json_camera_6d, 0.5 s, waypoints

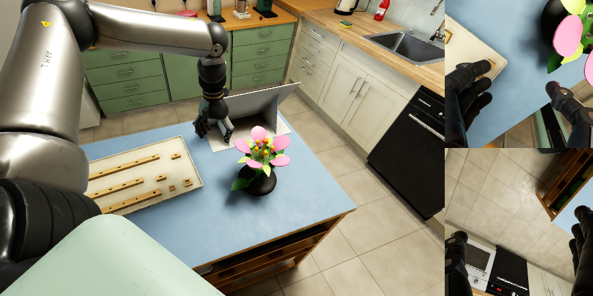R 539 117 210, 0 67 74, -83 -41 37, 126, tips 0 -75 145, 23 74 147, 0 74 147, -23 74 147. L -23 -46 736, 2 70 71, 87 35 -36, 68, tips 0 43 145, 23 -42 147, 0 -42 147, -23 -42 146. Base. Head 34 48. Camera 776, 0 -67 -74
{"right": {"position": [0.539, 0.117, 0.210], "rotation": [-0.552, 0.618, -0.560, -0.834, -0.409, 0.371], "gripper": 0.126, "thumb": [0.000, -0.075, 0.145], "index": [0.023, 0.074, 0.147], "middle": [0.000, 0.074, 0.147], "ring": [-0.023, 0.074, 0.147]}, "left": {"position": [-0.023, -0.046, 0.736], "rotation": [0.500, -0.626, 0.599, 0.866, 0.345, -0.361], "gripper": 0.068, "thumb": [0.000, 0.043, 0.145], "index": [0.023, -0.042, 0.147], "middle": [0.000, -0.042, 0.147], "ring": [-0.023, -0.042, 0.146]}, "base": [0.000, 0.000, 0.000], "head": [0.585, 0.833]}

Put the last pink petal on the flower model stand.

{"done": true}
